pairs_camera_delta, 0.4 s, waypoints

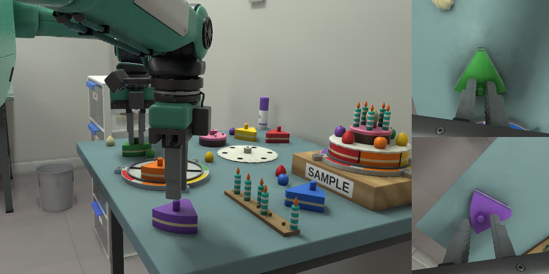R -41 69 547, -2 97 23, 15 -22 96, 26. L -163 3 911, -2 97 24, 98 -3 22, 12. Camera 260, 3 -97 -23

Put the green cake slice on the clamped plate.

R: position x=+0 y=+0 z=+0 | L: position x=+1 y=-8 z=-3 rotation rx=+0.0 ry=-1.0 rz=+0.0 grip=-11
